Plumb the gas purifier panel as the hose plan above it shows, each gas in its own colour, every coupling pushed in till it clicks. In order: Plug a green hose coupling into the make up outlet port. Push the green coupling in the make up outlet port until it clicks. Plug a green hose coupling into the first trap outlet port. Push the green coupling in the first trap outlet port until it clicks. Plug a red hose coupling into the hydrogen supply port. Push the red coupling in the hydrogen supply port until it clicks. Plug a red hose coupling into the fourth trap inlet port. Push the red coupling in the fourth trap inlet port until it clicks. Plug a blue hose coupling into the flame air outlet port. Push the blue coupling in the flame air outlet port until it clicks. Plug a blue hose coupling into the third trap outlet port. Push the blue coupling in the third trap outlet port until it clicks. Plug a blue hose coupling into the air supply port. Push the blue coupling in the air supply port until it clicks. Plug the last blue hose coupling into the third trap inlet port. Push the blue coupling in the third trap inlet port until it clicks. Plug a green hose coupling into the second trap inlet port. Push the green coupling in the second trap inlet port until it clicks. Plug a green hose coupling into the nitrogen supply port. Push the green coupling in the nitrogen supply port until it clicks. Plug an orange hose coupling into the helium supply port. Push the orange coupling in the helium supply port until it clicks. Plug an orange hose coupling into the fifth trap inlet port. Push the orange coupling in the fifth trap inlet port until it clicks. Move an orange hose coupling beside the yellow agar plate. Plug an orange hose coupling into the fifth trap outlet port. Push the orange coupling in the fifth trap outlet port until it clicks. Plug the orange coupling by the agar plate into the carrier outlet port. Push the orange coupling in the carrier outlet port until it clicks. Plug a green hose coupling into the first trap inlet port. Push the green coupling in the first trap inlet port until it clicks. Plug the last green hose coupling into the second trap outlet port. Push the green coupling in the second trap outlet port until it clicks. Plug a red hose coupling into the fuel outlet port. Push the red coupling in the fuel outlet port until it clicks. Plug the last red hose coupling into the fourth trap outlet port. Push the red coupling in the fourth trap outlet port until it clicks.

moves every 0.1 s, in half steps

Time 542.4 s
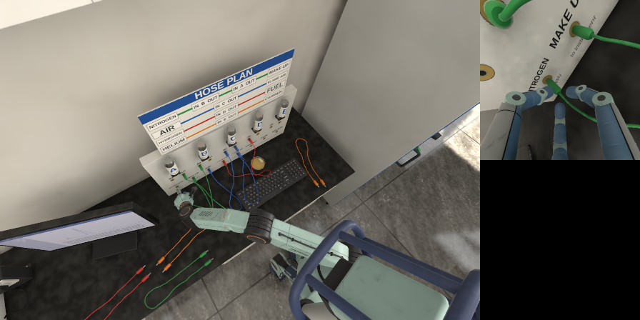C562 R421785349461565565534576444024t500480646i517510646m482510646e519702290

hold
Rt500504500m504498500
Rt500504500i497498500m504498500
Rt500504500i497498500m504498500
Rt500504500i497498500m504497500
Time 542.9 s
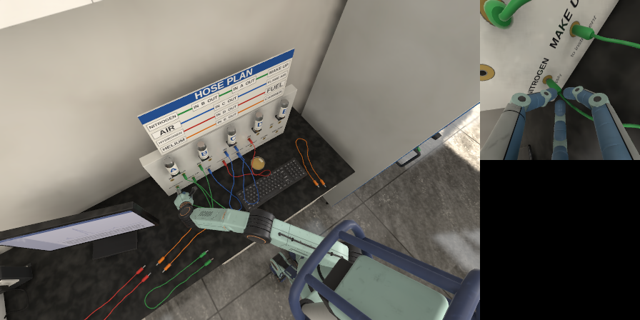C562 R421785349461565565534576444013t500486646i513507646m488507647e519702290

Rt500504500i496498500m504497500
Rt500504500i496498500m504497500
Rt500504500i496498500m504498500
Rt500504500i496498500m505498500
Rt500504500i496497500m505497500
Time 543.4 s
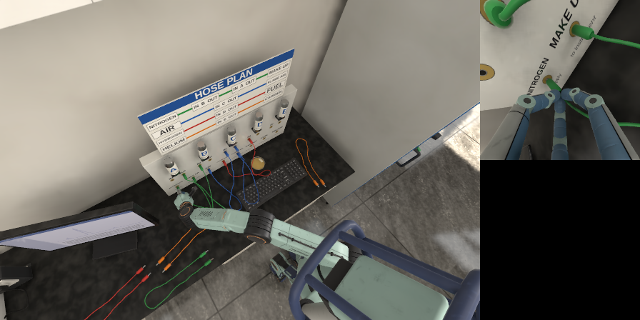C562 R421785349461565565534576444002t500492647i509505647m492505648e519702290

Rt500505500i495497500m506497499
Rt500505500i494496499m507496499
R500500502t500506499i493496498
Rt500504498i494496497m507495496
Rt500510495i486491492m514491491
Rt500516491i479487486m522487485
Rt500520488i475485481m526484480
